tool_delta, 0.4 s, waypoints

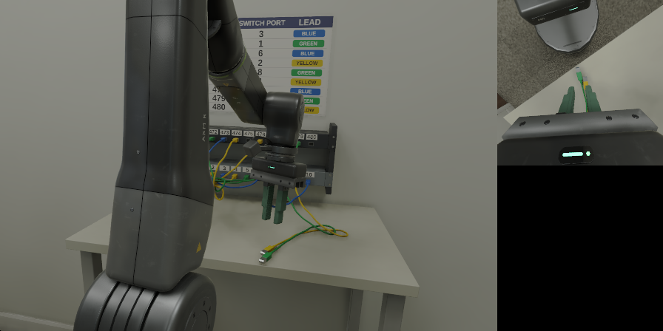R 58 248 614, -8 99 -10, -76 0 65, 20. Base. Camera 1144, 1 22 98, 100 -3 0

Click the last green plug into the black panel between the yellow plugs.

R509498567503499482500 B500500500
